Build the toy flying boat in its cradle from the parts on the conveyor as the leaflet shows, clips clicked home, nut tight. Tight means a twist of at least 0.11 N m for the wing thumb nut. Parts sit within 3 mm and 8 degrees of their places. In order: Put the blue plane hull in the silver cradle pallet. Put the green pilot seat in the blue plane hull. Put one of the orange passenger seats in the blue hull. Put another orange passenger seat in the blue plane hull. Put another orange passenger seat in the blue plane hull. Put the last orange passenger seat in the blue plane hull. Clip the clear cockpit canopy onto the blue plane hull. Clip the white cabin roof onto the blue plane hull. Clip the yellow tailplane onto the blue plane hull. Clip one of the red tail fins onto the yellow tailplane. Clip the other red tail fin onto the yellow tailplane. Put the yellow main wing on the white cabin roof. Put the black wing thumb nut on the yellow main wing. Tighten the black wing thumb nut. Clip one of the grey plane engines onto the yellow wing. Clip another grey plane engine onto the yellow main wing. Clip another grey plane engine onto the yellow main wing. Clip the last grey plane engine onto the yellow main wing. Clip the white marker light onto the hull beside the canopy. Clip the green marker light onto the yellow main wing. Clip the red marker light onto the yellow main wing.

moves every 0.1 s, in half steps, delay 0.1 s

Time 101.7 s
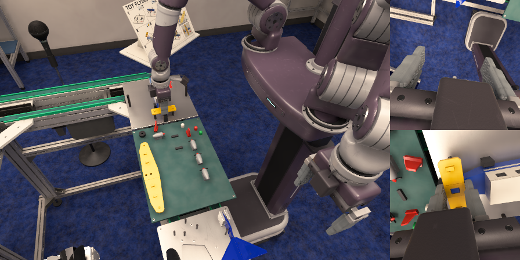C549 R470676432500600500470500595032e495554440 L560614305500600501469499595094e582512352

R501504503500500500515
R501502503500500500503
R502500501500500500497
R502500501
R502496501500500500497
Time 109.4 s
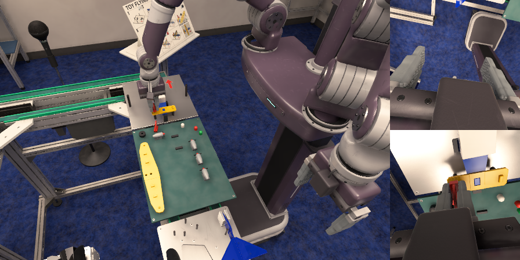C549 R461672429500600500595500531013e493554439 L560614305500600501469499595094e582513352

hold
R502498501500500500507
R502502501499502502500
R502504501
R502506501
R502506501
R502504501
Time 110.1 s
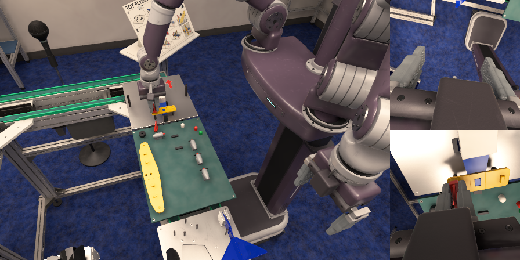C549 R461674429500600500595500530013e493555439 L560614305500600501469499595094e582513352

R502504501
R502506501
R502508501
R504506502
hold
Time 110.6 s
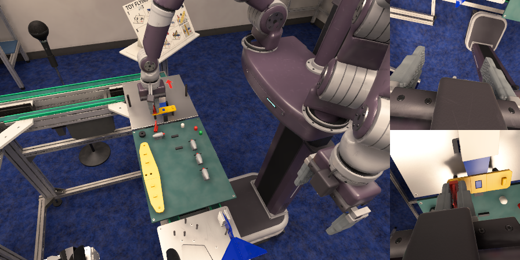C549 R461675429499600500595501530013e493556439 L560614305500600501469499595094e582513352

R504502502500500500500
R504500502
hold
hold
R504500502500500500509
hold
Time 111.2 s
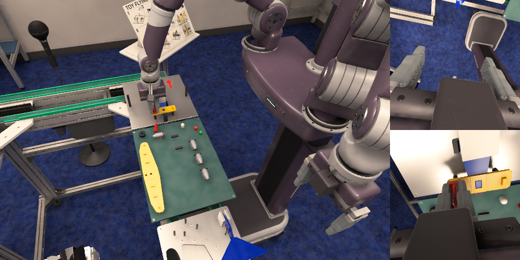C549 R461675429499600500595501530013e493556439 L560614305500600501469499595094e582513352

R502498501
R502496501500500500509
hold
hold
R501498503
R501500503500500500514
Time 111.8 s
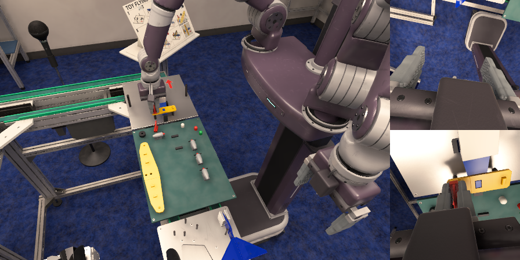C549 R461675429499600500595501530013e493556438 L560614305500600501469499595094e582513352

R502502501500500500510
hold
hold
R502496501500502500500
R503482497500504500500
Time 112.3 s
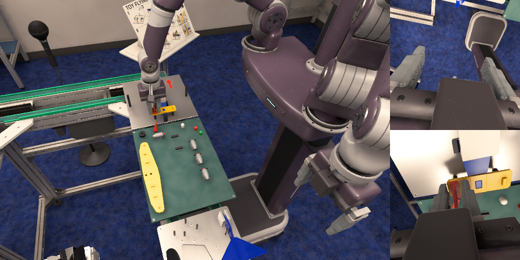C549 R461675429499600500596501530023e493556438 L560614305500600501469499595094e582513352

R504470491500508500500
R504472476500518500500
R508484462500528500504
R508494453500532500500
R508500453500532500500
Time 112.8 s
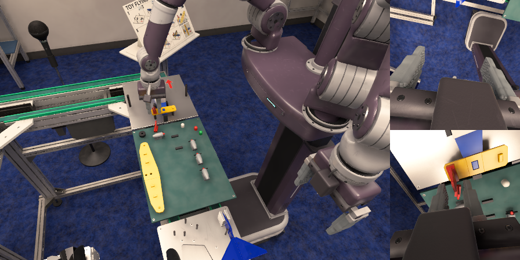C549 R462670423499600500599501514027e495553436 L560614305500600501469500595094e582513352

R510504458498530499500
R508508466498524499500
R506516481500514500500
R503520493500508500500
R503514499
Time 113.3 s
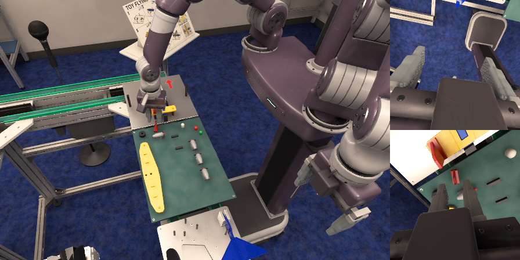C549 R464674414500600501600500493027e496556429 L560614305500600501469499595094e582513352

hold
hold
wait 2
R501512503
R501528503497498501500
R501538503
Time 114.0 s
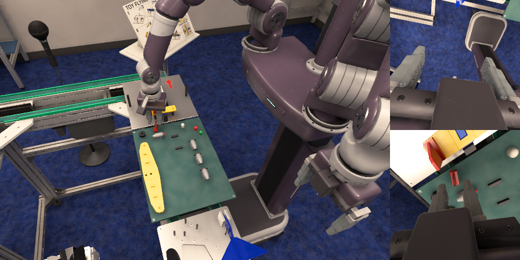C549 R463675414500600500600500493027e496558428 L560614305500600501469499595094e582513352

R501538503
R502532501
R502522501
R502510501
R501504503
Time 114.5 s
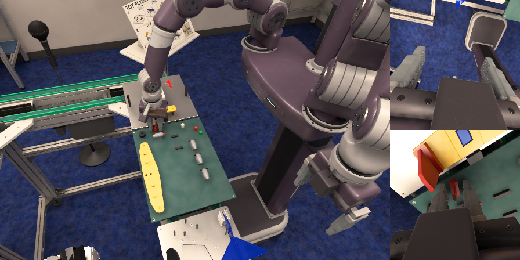C549 R463684414500600499600500494027e493565428 L560614305500600501469499595094e582513352

hold
hold
R502498501500500500482
hold
hold
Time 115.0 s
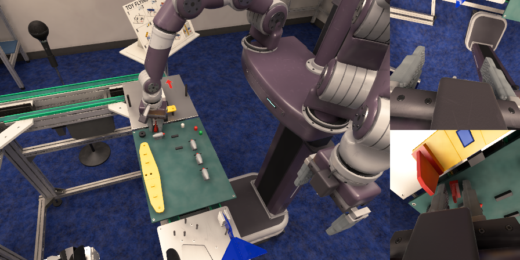C549 R463685414500600499600500494013e493566428 L560614305500600501469499595094e582513352

hold
R501500503500500500496
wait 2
R503480503500492500500
R504464506500482500500
R505460509500472500500
R509470510500466500500
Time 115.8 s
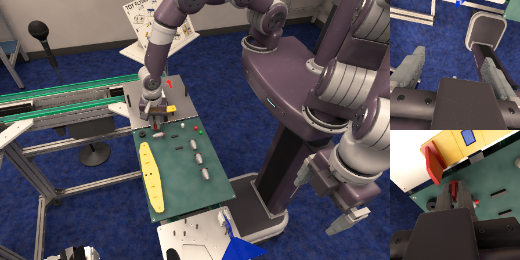C549 R464680414499600499600501502013e494562428 L560615305500600501469499595094e582513352

R509478510500462500500
R507482510500462500500
R507486510500462500500
R507488510500462500500
R507490510501462498500
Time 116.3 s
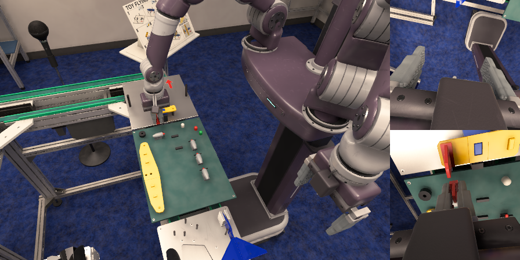C549 R466675417499600499592501539013e496556430 L560614305500600501469499595094e582513352

R507490510501460498500
R509492510500460500500
R509492510500462500500
R507492510500462500500
R507494510500462500500
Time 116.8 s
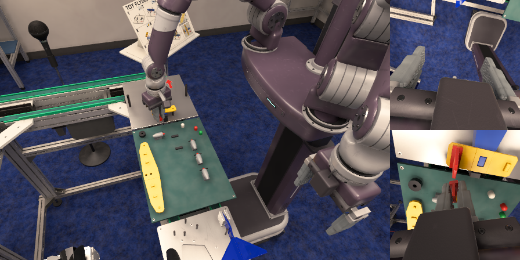C549 R467673418500600500575501566013e497554431 L560614305500600501469499595094e582513352

R509496510500462500500
R509496510500462500500
R509496510500462500500
R507496510500462500500
R507496510500462500500
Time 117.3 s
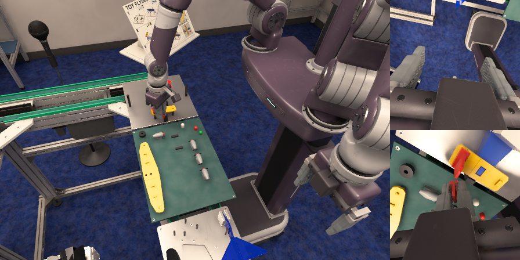C549 R469673421500600500547501588013e497553433 L560614305500600501469499595094e582513352

R507496510501462498500
R509496510501460498500
R507498510500460500500
R507498510500462500500
R507498510500462500500
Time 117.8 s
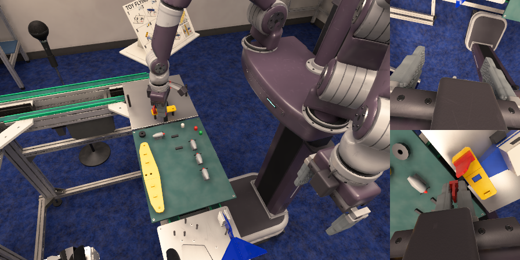C549 R470672423500600500513500599013e498552434 L560614305500600501469499595094e582513352

R509498510500462500500
R509498510500462500500
R509498510500462500500
R509498510500462500500
R507498510500462500500
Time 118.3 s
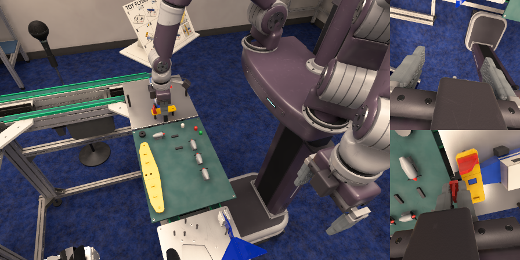C549 R472672425500600500478500598013e498551435 L560614305500600501469499595094e582513352

R507498510500462500500
R507500510500460500500
R509500510500460500500
R509498510500462500500
R507498510500462500500
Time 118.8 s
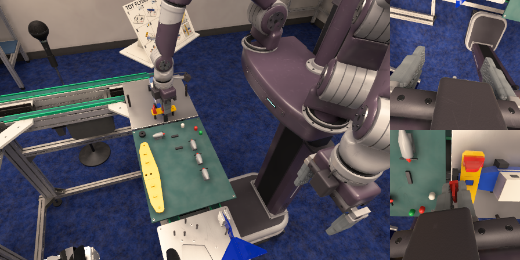C549 R474672427500600500442500582013e498550436 L560614305500600501469499595094e582513352

R507498510501462498500
R509498510501462498500
R509498510500462500500
R509500510498462499500
R507498510498462499500
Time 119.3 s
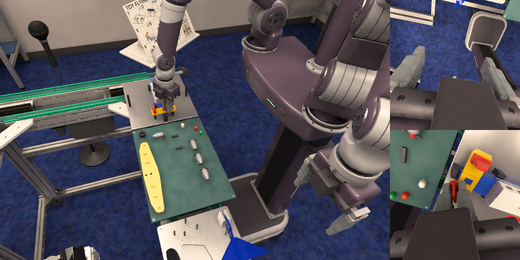C549 R475672429501600501420500559013e498550437 L560614305500600501469499595094e582513352

R507498510500460500500
R507498510500460500500
R509498510500462500500
R509498510500462500500
R509500510500462500500
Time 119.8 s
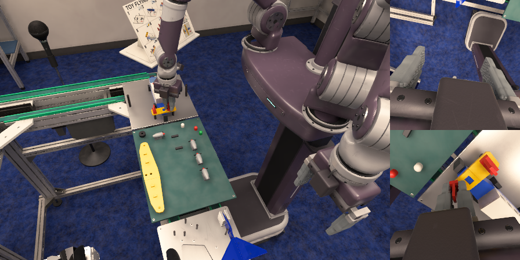C549 R477672432501600501403501524013e499549439 L560614305500600501469499595094e582513352

R507500510500462500500
R507498510498462499500
R509498510498462499500
R509498510500462500500
R507498510499464502500
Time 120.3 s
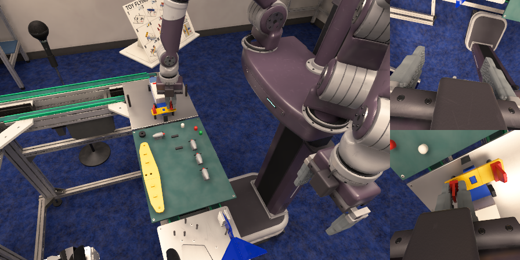C549 R478672434501600500400501493013e499549440 L560614305500600501469499595094e582513352

R505498509499470502500
R506498507500478500500
R505498504500484500500
hold
hold
